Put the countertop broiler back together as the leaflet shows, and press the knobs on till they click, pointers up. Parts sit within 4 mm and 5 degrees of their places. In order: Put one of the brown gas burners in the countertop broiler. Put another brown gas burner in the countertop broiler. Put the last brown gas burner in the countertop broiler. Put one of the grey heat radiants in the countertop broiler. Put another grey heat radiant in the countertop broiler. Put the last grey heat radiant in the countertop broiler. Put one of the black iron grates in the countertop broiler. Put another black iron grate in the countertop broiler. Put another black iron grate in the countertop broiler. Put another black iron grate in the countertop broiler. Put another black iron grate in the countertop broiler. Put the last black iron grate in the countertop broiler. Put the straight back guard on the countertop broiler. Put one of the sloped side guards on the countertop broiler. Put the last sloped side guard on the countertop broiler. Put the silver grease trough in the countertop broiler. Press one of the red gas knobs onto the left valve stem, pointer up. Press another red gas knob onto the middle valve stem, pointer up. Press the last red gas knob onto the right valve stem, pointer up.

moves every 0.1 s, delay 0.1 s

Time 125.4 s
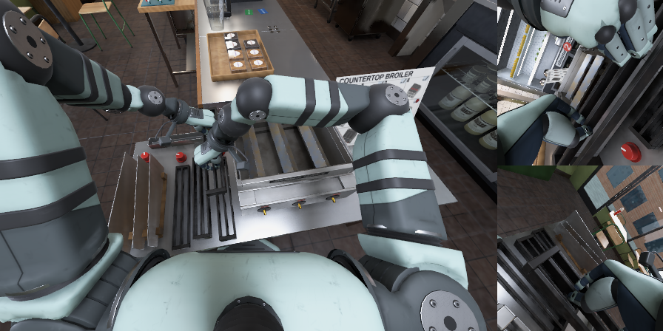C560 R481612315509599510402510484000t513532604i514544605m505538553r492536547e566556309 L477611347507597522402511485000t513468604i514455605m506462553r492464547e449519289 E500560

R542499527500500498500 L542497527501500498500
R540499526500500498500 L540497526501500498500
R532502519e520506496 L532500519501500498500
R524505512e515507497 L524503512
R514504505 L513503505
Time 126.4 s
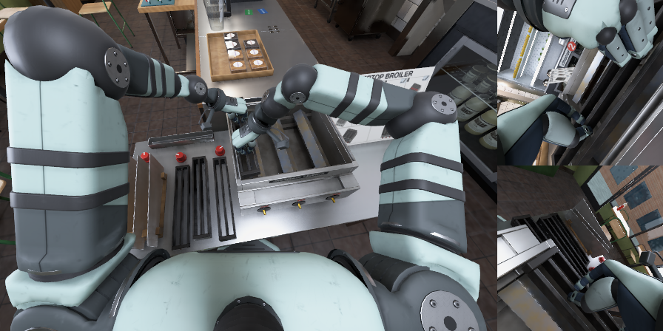C560 R501615328512599511402513484000t513532604i514544605m505538553r492536547e580557306 L497613360510597523402514485000t513468604i514455605m506462553r492464547e456528296 E500560

hold
hold
R499498497
L499497497
R499498497
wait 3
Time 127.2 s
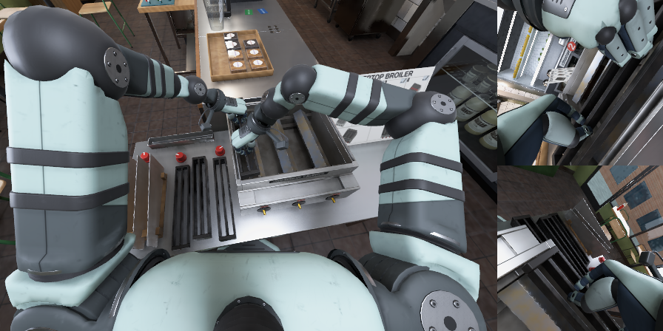C560 R501615328512599510402513484000t513532604i514544605m505538553r492536547e580557306 L496614359510597523402514485000t513468604i514455605m506462553r492464547e456527296 E500560

R499501498498500498500 L499502498499500498500
R499503498496500496500 L498507499497500496500
R499506499497500496500 L498510499497500496500
R499507499 L499508499
R500507497 L501505498
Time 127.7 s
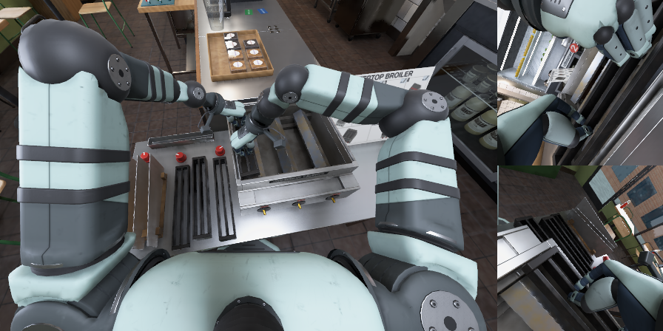C561 R501619328516598506403517484000t512532604i514544605m505538553r492536547e577558307 L496618359515597519403518484000t513468604i514455605m506462553r492464547e454531299 E500560

R501505497 L501503497
R500502497 L499500497
R498500498500500501500 L498499498500500501500
R498501498499500504500 L499500499499500504500
R501503499499500507500 L501502499499500508500
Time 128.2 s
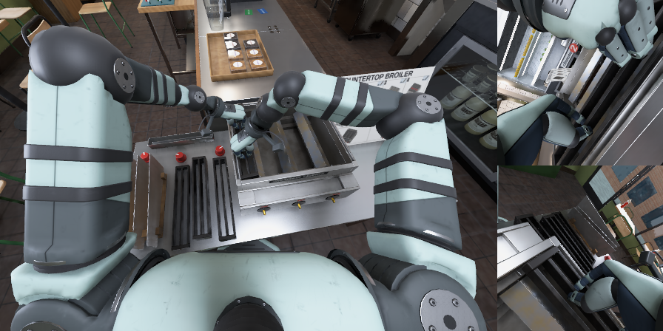C560 R500621327514599506402515484000t513531604i514544605m505538553r492536547e578560307 L496620359512597519402515484000t513468604i514455605m506462553r492464547e455533300 E500560

R503503499499500509500 L503502499499500509500
R504502498499500509500 L503500499499500509500
R502500498499500506500
L500497498500500502500
hold
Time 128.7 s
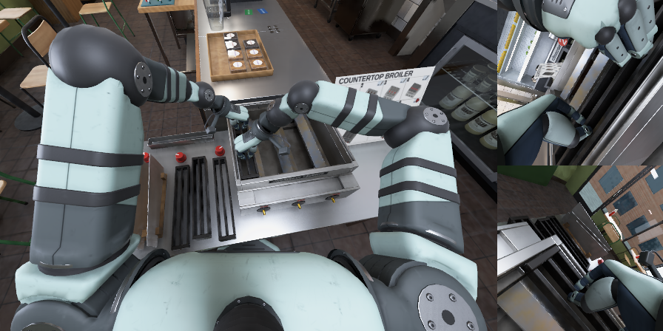C560 R501623328502600504401502484000t512531604i514544605m505538553r492536547e584565306 L496622359501598517401504484000t513468604i514455605m506462553r492464547e460532299 E500560

hold
R500501498t505530485i506474484 L500500499t504473486i506527484
Rt502511496i502490496 Lt501490497i502510496
Rt500499500i500501500 Lt499500500i500499500
Lt500500499
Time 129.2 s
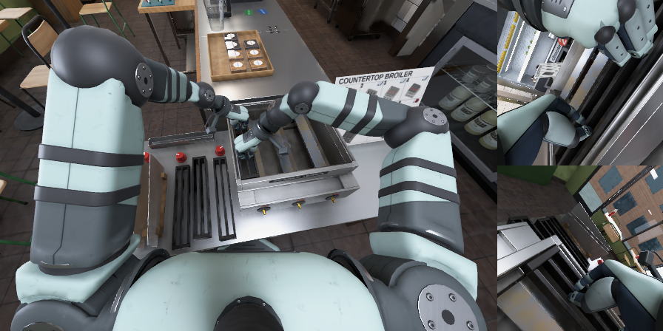C560 R501623328502600505401503484000t512531604i514545605m505538553r492536547e585565306 L497622360501598518401504484000t513469604i514455605m506462553r492464547e460532300 E500560

Lt500500499i499499499
Rt501500500i500500499 Li500499500
Rt501498500i500502500 L500500498t500502500i500497500
Rt500496500i499504500
R500498499t500497499i499505500 L500498498i499497500
R499490499 L500489498
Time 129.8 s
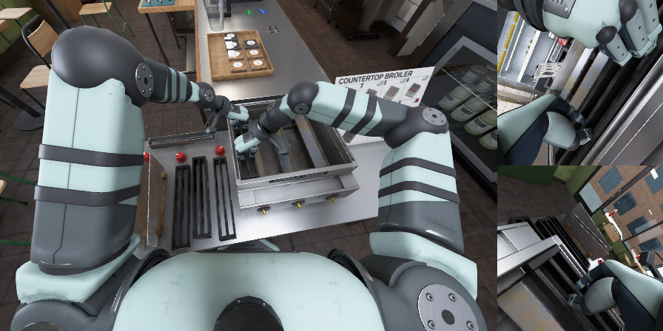C560 R501623328502600504401503484002t513528605i514547605m505538553r492536547e585565306 L497622360501598518401504484002t513472604i514453604m506462553r492464547e460532300 E500560

R498480498t500497500i499505500e497492500 L498479497i499496501
R490475491m500500501r500499501e492492502 L487475489i500499500m500500502r500501502
R481477482t500500501i500501501m500501503r500499504e488490503 L475478480m500501504r500501504
R470486473501500500500t500501501i500500501m500500504r500499504e481494506 L463487472i500499500m500501503r500502505
R462494467m500499507r500499505 L457496468500500501500m500501505r500501505
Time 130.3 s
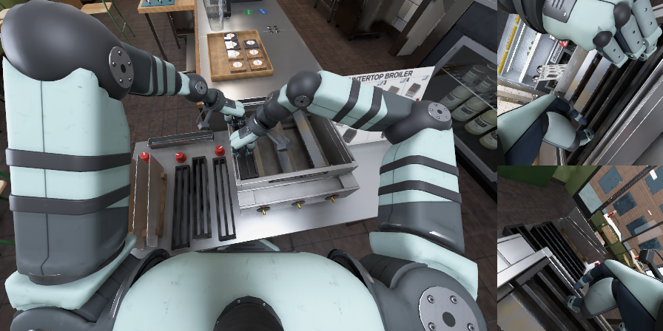C560 R495613323502600504401503484007t512525604i513552605m505538555r492535549e580561307 L490613354501598518401504484004t513472604i513449605m506463555r492465550e456523293 E500560

R459499465r500499505 L454500466m499500504r500500504e486486487
R460500466m500500502 L455500466500501501500
R461500465501500501500m500500502 L455500465m500500502
R461499465r500500501 L455500465500500501500m500500502r500500501
R461499465e458498502 L456502465500500501500
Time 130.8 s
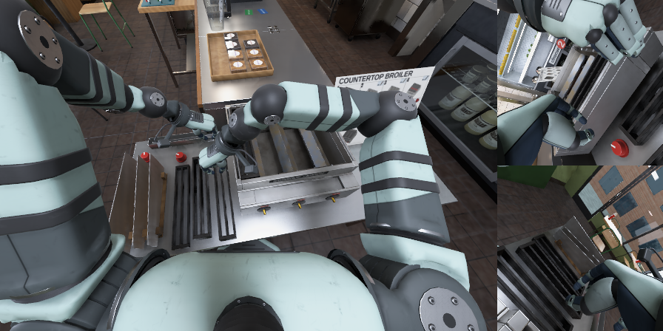C560 R477613307502600505401503484005t513526605i513551605m505537560r492534555e566559310 L468613339500598518401503485004t513473604i513448605m505463560r492466555e450516287 E500560

R461500465e456499500 L456506465m500500502
R461504466501500501500e457502498 L459516467500500501500
R462509467 L463526469
R466519470 L472537473500500502500
R470529475501499501500 L479545478
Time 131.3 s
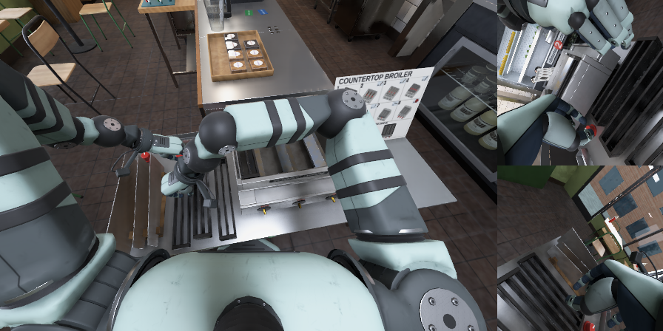C560 R454616289501600507401502484005t513526605i513551605m505537562r492534555e539560310 L445621321499598519401502484004t513473604i513448605m505464562r492466555e434518286 E500560

R477539481 L486551482
R483545486 L490551485501500501500
R488547491500500502500e486533498 L493543488
R491547493501500502500 L495533490
R494541495 L498519494500500501500
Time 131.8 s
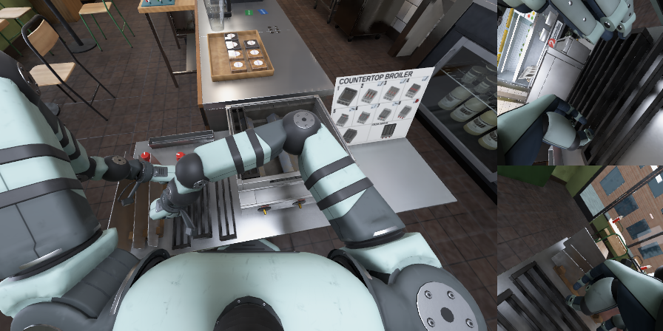C560 R444636281500600507401501483005t513526605i513551605m505537562r492534555e529570307 L439644313498598520401501484004t513473604i513448605m505464562r492466555e424534296 E500560

R495532496 L500508497
R498518497e496515497
R500508498
hold
hold
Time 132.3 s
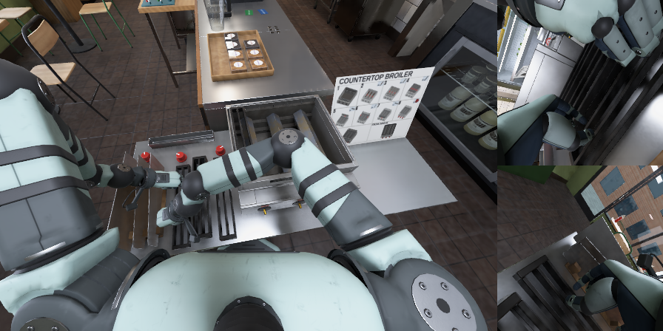C560 R441650279499600508401501483005t513526605i513551605m505537562r492534555e526580306 L438649312497598520401500484004t513473604i513448605m505464562r492466555e422538298 E500560

hold
hold
hold
R502499500 L502499500
R502499501
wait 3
R501507499 L501507499
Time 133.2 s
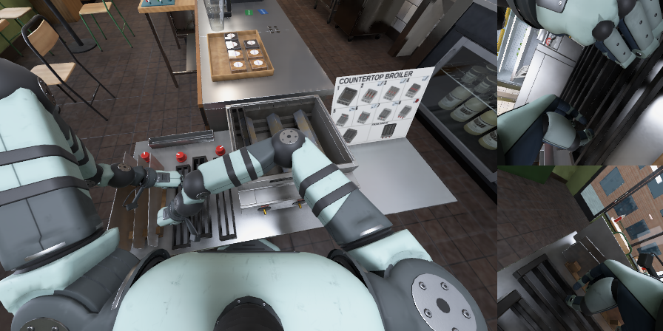C560 R441650280499600508401500483005t513526605i513551605m505537562r492534555e527580306 L438649312497598520401500484004t513473604i513448605m505464562r492466555e422538298 E500560

R501515499500501501500 L502515499
R501519500 L501518499
R501517500 L501516499
R501514499 L501513499
R501511498 L501511499
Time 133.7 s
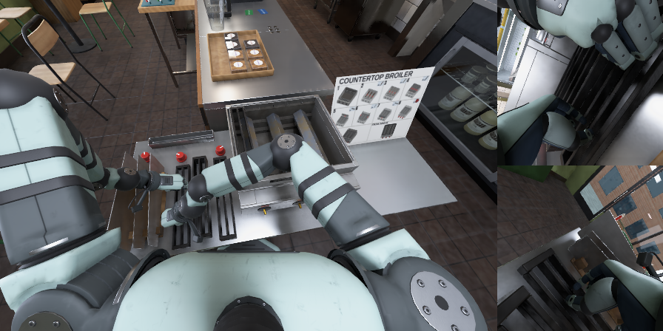C560 R441657280498600508401500484005t513526605i513551605m505537562r492534555e527584306 L438656312497598520401501485004t513473604i513448605m505464562r492466555e420544301 E500560

R501505499501500501500 L501506499
Ri499503501
R501502500 Lt500496499i500501500
Lt501489497i501508498m500500498r500500498
Rt500503499i500500501 Lt502481493i503515494m500500497
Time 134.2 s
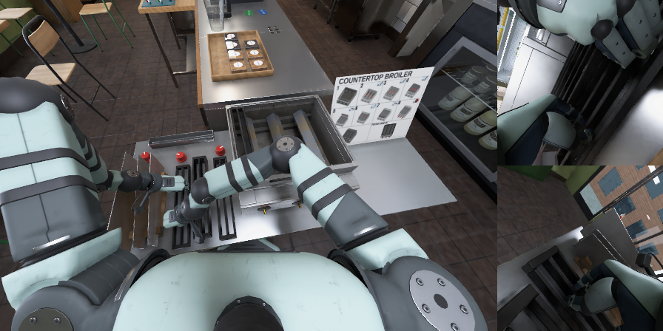C560 R441659280497600509401499484004t513526605i513550605m505537562r492534555e527585306 L438659313498598521401501484001t513472604i514453604m505464562r492466555e419548302 E500560

Rt500507499i500496500 Lt504472485i505523486r500500497
Rt500506500i501495500 Lt505468481i506527482m500500497
Rt500499500i501494499 Lt505467481i506528481r500500498
Rt501507497i502492497 Lm500500497r500500498
Rt503523490i504479489m500499498r500500498 Lr500500498
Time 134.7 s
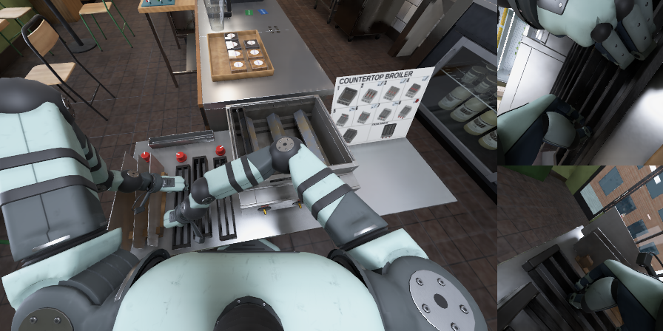C560 R441660280498600509401499484000t513529604i514545606m505537562r492534555e527586305 L438659313497598520401501484000t513468603i514456603m505463557r492466551e420547302 E500560

Rt505535481i507469479m500500497 Lt505467480m500500497r500500498
Rt505536478i507467476r500500497
Rt506536478i508467476m500500497 Lm500500498r500500498
Rr500500498
Rm500500497r500500498
Rr500500498 Lm500499499r500499499
hold
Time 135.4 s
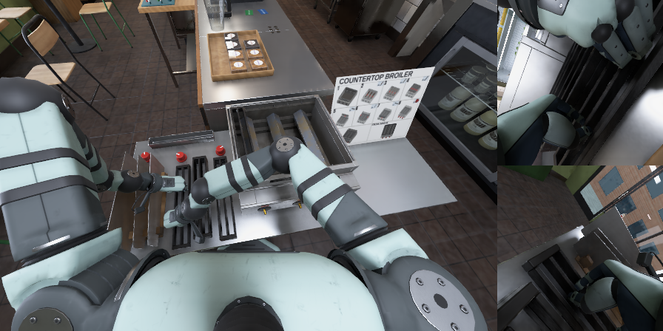C560 R441660280498600509401499484000t513531604i514544605m505537556r492534550e527586305 L438659312497598520401500484000t513468603i514455603m506463554r492465548e420547302 E500560

R501497499m500500498r500500498 L502498499
R501489499e501497501 L502490499
R501479500e502492502 L502480500m500500499r500499499
R502467503500500499500m500501498r500501499 L503466503501500499500
R504459506 L504455506
R504452508501500499500 L504449509501500499500
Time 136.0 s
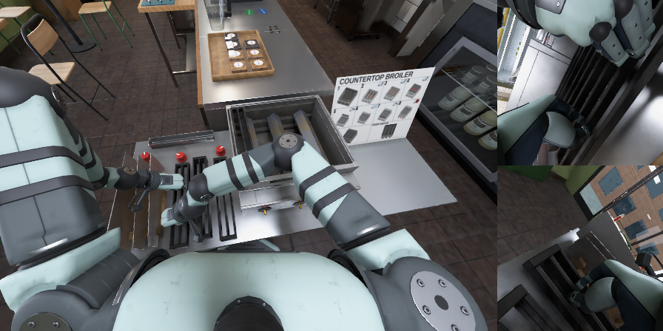C560 R442653280498600509401500484000t513531604i514544605m505537554r492534548e528582306 L439652313498598520401501484000t513468603i514455603m506462553r492464547e422541299 E500560

R505450510501500498500 L505448510500500499500
R506449512500500498500r500501499e506470501 L506448512500500498500e518467479
R508451513500500498500 L508450513500500498500
R514454515500500498500 L514453515501500498500
R521457518501500498500 L521456518501500498500
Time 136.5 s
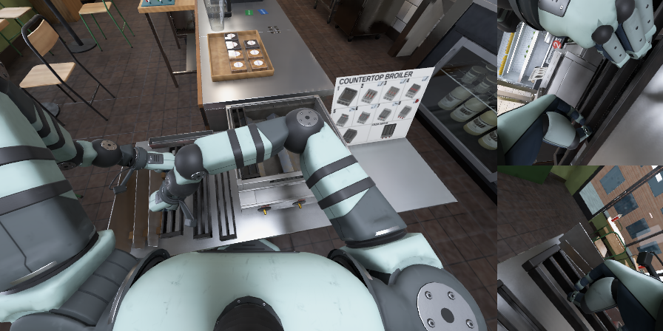C560 R444628287501600509401502484000t513531604i514544605m505538553r492536547e531566308 L441627319500598520401504484000t513468603i514455603m506462553r492464547e431521288 E500560

R530465521501500498500 L530464521500500498500
R536473524501500498500e535488506 L537472524500500498500
R541484525500500498500 L541482526501500498500
R543492525500500498500 L543490525
R544496524500500498500 L543494524501500498500
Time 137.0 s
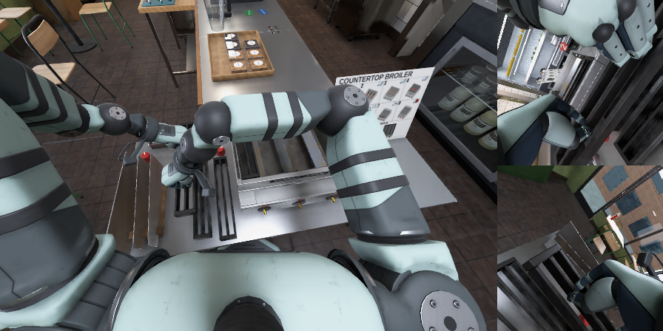C560 R462612300505599510401506484000t513531604i514544605m505538553r492536547e551556310 L458612332504598521402507484000t513468603i514455603m506462553r492464547e443515284 E500560

R545498523500500498500 L544496523
R545499523501500498500e540503498 L544497523501500498500
R544498523501500498500e539506497 L545497523
R544498523500500498500 L544496523501500499500
R544498523500500498500 L544496523501500498500
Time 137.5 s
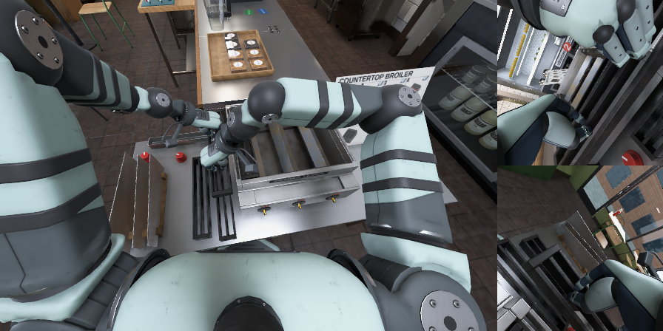C560 R483612312507599510402509485000t513531604i514544605m505538553r492536547e569557309 L479611344506598521402510484000t513468603i514455603m506462553r492464547e451518288 E500560

R545498523501500498500 L544496523
R543498523501500498500 L543496522501500498500
R541499522500500498500 L541497521
R538500520500500498500e521503491 L537498520
R531503516 L530501515500500499500
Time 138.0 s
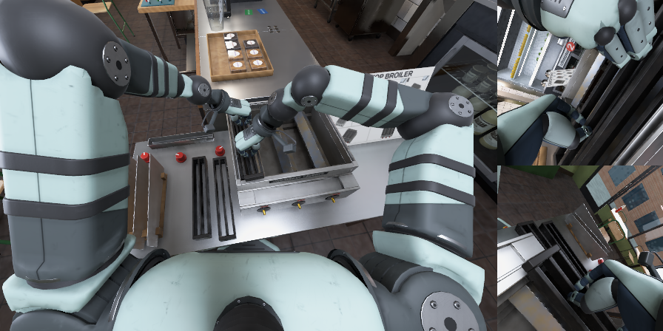C560 R505613325510599510402512484000t513531604i514544605m505538553r492536547e586556304 L502612356509597521402512485000t513468603i514455603m506462553r492464547e460525294 E500560

R522505509 L521504509501500498500
R511503504 L511503503501500499500
R503500500 L503499499
R499499498501500499500
R499498498
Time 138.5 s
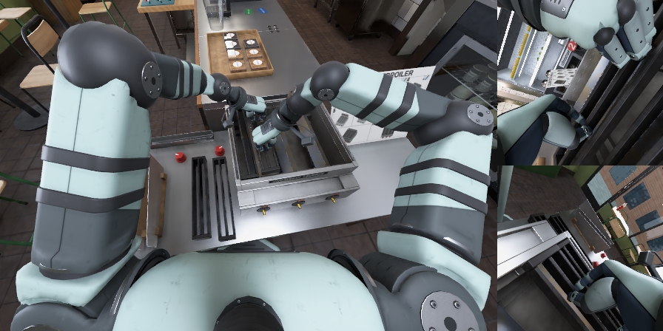C561 R516615330511599511402513484000t513531604i514544605m505538553r492536547e592558301 L512614361510597521402513485000t513468603i514455603m506462553r492464547e464531297 E500560

R499498499500500499500 L499497498
hold
hold
R499497498
hold
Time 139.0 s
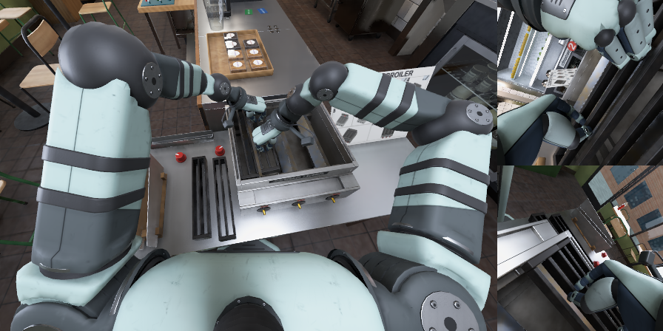C561 R516615330512599510402514484000t513531604i514544605m505538553r492536547e591558301 L512614361510597521402513485000t513468603i514455603m506462553r492464547e464531297 E500560

R498497497
R497497497
hold
hold
hold
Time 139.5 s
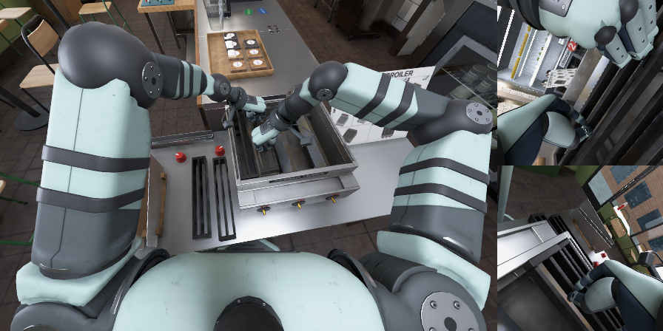C560 R516615330512599511402514485000t513531604i514544605m505538553r492536547e591558301 L512614361510597521402513485000t513468603i514455603m506462553r492464547e465531297 E500560

R500502499500500501500 L499501499500500501500
R500506500500499502500 L499505500499499501500
R501509500 L499508500499499501500
R500509500 L499507500
R499507498 L499506499e495507507
R499504498 L499503498e493506507
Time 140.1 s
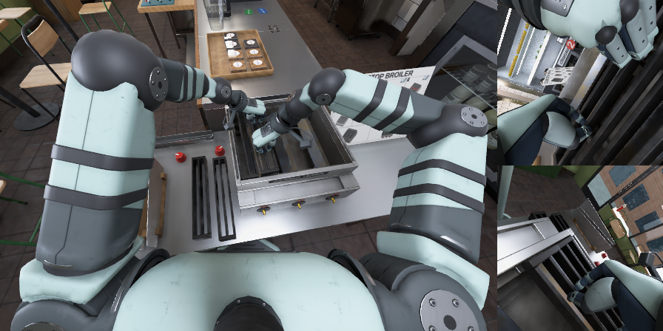C561 R516619331510599510402512484000t513531604i514544605m505538553r492536547e592561301 L512619362508598520402512484000t513468603i514455603m506462553r492464547e464534299 E500560

R497502497 L497500497e494504505
R497501497499500500500 L496499497501500501500
R498501498499500504500 L499500498500500504500
R500502498499500507500 L501502499499500507500
R502503498499500509500 L503502499498500509500
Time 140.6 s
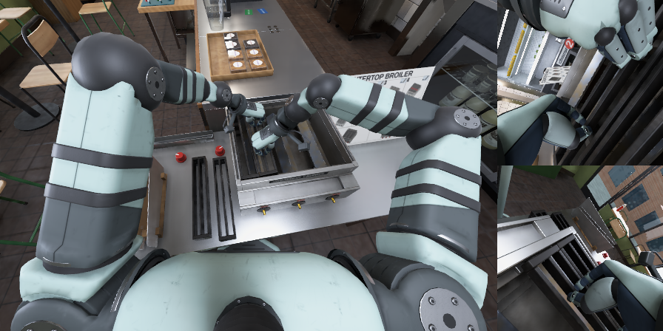C560 R516622331508599510402510484000t513531604i514544605m505538553r492536547e593562301 L511621362506598521402510484000t513468603i514455603m506462553r492464547e464534300 E500560

R502502498499500509500 L503500499499500509500e509504501
R501500498499499506500 L501499498499500506500
hold
L499498499500500500500
Lt506468481
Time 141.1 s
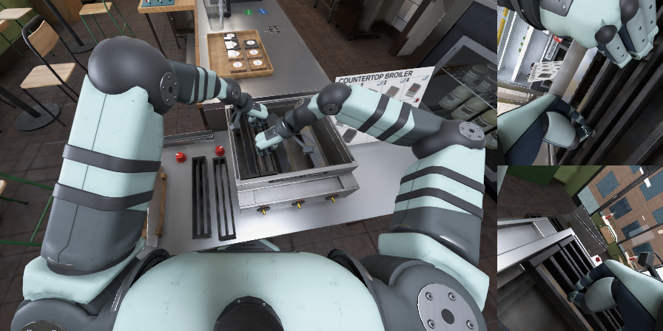C560 R516623331496600508401498483000t513531604i514544605m505538553r492536547e598567299 L512622362495598518401498484000t513468603i514455603m506462553r492464547e468534299 E500560

R499501498t504528485i506474484 L499501499t504475488i505523487
Rt501511496i502490496 L499500499t501491497i501508497
R499500499t500499500i500501500 Lt499500500i500499500
R499500499 Le495502502
Lt500500499i500499500
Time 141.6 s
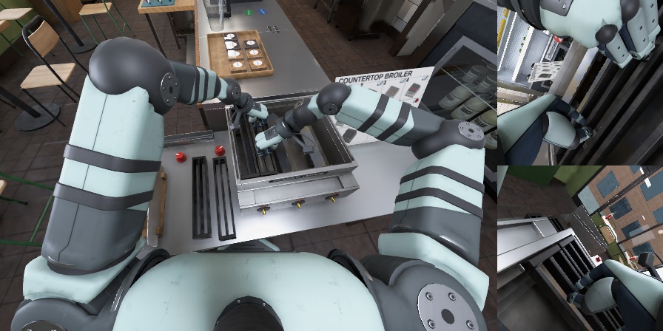C560 R516623331497600508401498483000t513529604i514546605m505538553r492536547e598567299 L512622362495598519401498484000t513470604i514454604m506462553r492464547e468535300 E500560

Rt501500500i500500499
Rt500498500i499503500
Rt500497500i499504500
Rt500497499i499504500
Ri499504500
Ri499505501 Li500499500m500501510r500502509
Rt500496500i499506501 L498499498t501495499i501504499m500501508r500502507
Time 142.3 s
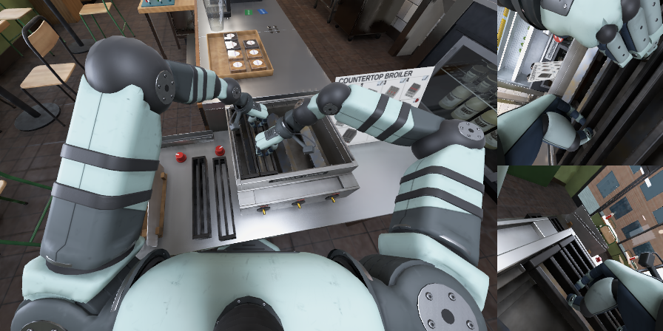C560 R516623331497600508401498483001t513528603i514546604m505538553r492536547e598567299 L512622362495598519401498484000t513471603i514453604m506462552r492464547e467534300 E500560

R499500500t500501500i500501500m500498509r500498508 L497500498t501489497i501509497m500500503r500500502
Rt501509498i501493497m500498507r500498506 Lt501489496i502511495m500500497r500500498
Rt502516495i503485494m500500503r500500502 Lt501492497i502510496r500500498
Rt502519492i504481491m500500498r500500498 Lt501496499i501506498m500500497r500500498
Rt501516494i503484493m500500497r500500498 Lt500498500i500504499r500500498
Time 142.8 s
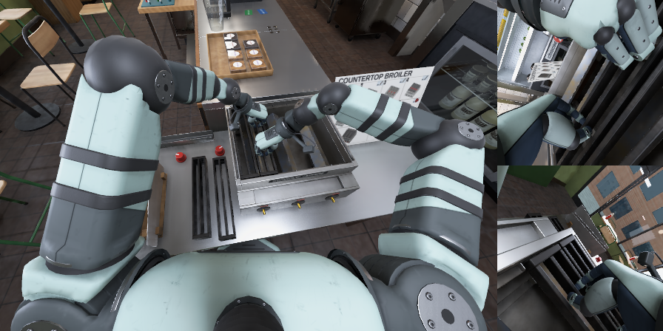C560 R516623331496600508401498483000t514531603i514545603m505536559r492534552e597567299 L512622362495598519401498484000t513468603i514453604m506463557r492466551e466534300 E500560

R499494499t500511497i502490496r500500498 L499494498t500500501i500503499m500500498r500500498
R499485499t500507498i501494498m500500497r500500498 L499485499t500501501i500502500m500499499r500499499
R493476495t500503499i501496498r500500498e498491501 L494477496t500502500i500501500m500500501r500499500
R484473486t500501499i500498499r500501498e492493504 L484474489t500500499m500500502r500500502
R473481477t499494502i498509502m500500504r500499505e489493507 L474480480t500504501i499495501m500501504r500501505
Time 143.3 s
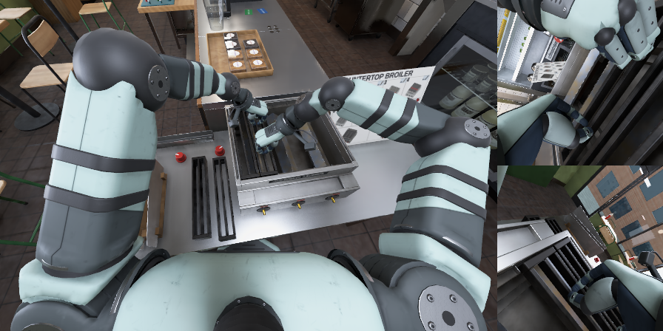C560 R515618331496600508401498483000t513533602i515543603m506536555r492534549e597564298 L511617361495598518401498484000t513469604i514453604m506463555r492465549e466531297 E500560

R465491471e482496510 L464490475
R460497467e477498512 L459498471t500503501r500501504
R458500466m500500502r500501503e473500514 L457500470500500499500m500500502
R458499466m500500502e469498514 L457500470
R458499465e465498514 L457500470m499500502
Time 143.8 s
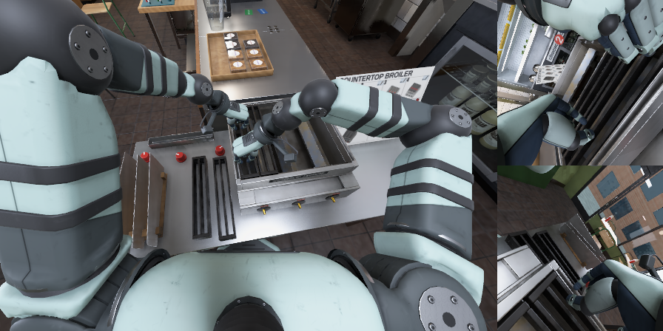C560 R498613317497600508401498483004t512527604i513551605m506536559r492533554e588562304 L493612349496598519401499484004t513473604i513449605m506464559r492466555e458519289 E500560

R459500465m500500502e462499513 L457502470m499500502
R459501466500500500500e458497511 L457503470
R460507467m500500502e457500509 L459509470500500500500
R461514469e456505507 L462517470
R466525473e460513505 L467526473
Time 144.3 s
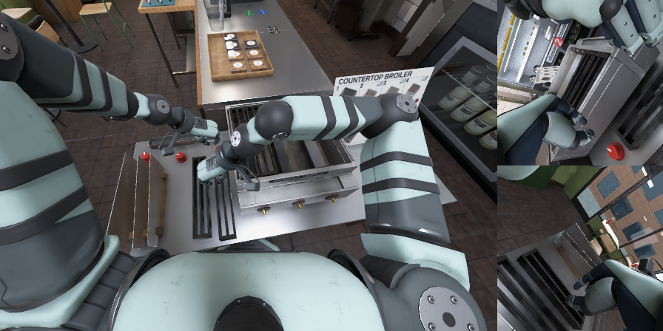C560 R474615298497600508401499483004t512527604i513552605m506536562r492534555e563562312 L469615333497598520401500484004t513473604i513448605m505464562r492466555e444514283 E500560

R471535478e463521503 L473535476500501500500
R479542484501500500500e473528502 L481541480
R484546489e479532501 L486545482
R490543493 L490542485
R493536494500500500500 L493534488
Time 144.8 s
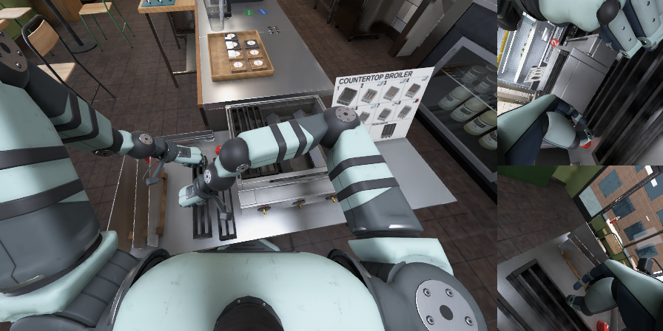C560 R462633289498600508401499483004t512527604i513552605m506536562r492534555e550572312 L458633323498598520401501484004t513473604i513448605m505464562r492466555e436523292 E500560

R496525495 L496523492
R498513497 L499511496
L501503498
R501500499
hold
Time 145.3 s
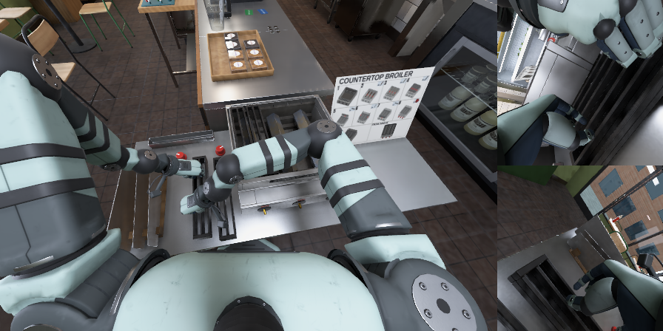C560 R459644287498600508401499483004t512527604i513552605m506536562r492534555e547579312 L456644320497598520401500484004t513473604i513448605m505464562r492466555e432531297 E500560

hold
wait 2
R502499499 L501499500
R503499500 L502499500
hold
L502499499
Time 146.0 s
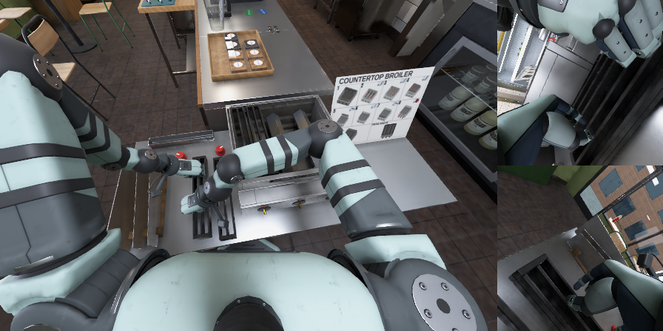C560 R460644288498600508401499483004t512527604i513552605m506536562r492534555e547579312 L456644320497598520401500484004t513473604i513448605m505464562r492466555e432531298 E500560

hold
L501499499501500500500
R500504498 L501503499
R500512498 L501512498
R500517499500501499500e498514498 L501517498
R500517500e499514498 L501517498
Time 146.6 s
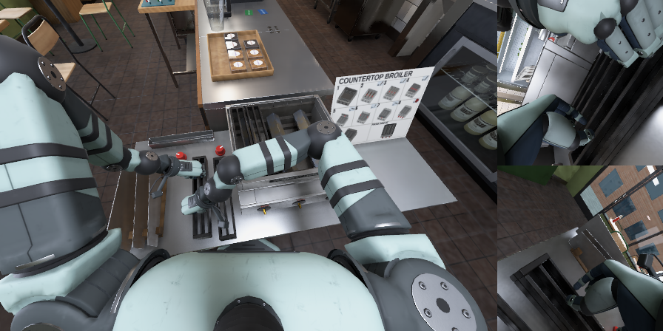C560 R459648287498600508401500483004t512527604i513552605m506536562r492534555e546582312 L456647320497598521401501484004t513473604i513448605m505464562r492466555e431535300 E500560

R500515499e499512498 L501515499500500501500
R501512499 L501512499
R501508499 L501508499
R501504499
L501502499
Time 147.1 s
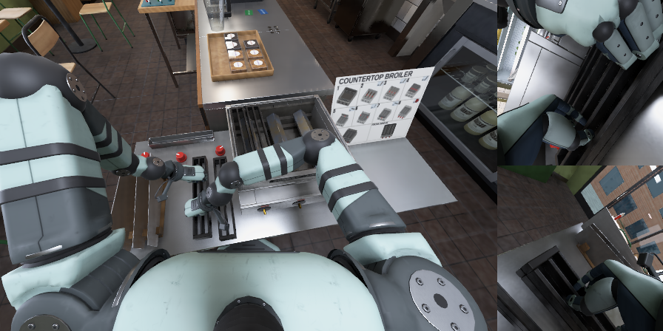C560 R459654287499600508401500484003t512527604i513549604m506536562r492534555e546586311 L456653320497598521401500484003t513473604i513451605m505464562r492466555e430540303 E500560

Ri499504501 Li499496501
Ri499505502 Li499495501
Rt500504500i500501501 Lt500496500i500500501
Rt500505500i500498501 Lt500495500i500502501
Rt500505500i500496500 Lt500498500i500503501
Rt500500499i500496500 Lt500501500i501504500
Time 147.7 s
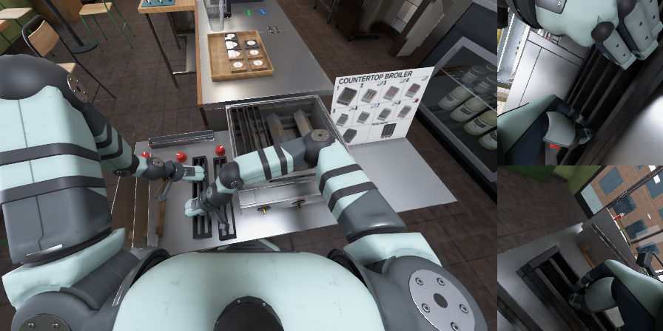C560 R459654288499600508401500484000t512529605i513548606m506536562r492534555e546586311 L456654320497598520401500484000t513471605i513453606m505464562r492466555e430540303 E500560

Ri501495500 Lt500492498i501507498
Rt502516494i503487494m500500499r500500499 Lt502477491i504520490m500500498r500499499
Rt504531486i506474485m500500497r500500497 Lt505464481i507530480m501500497r500500497
Rt506539477i507467474 Lt506462476i508533475
R501499498i507467475m500500497r500500498 Lt506462477m500500497r500500498
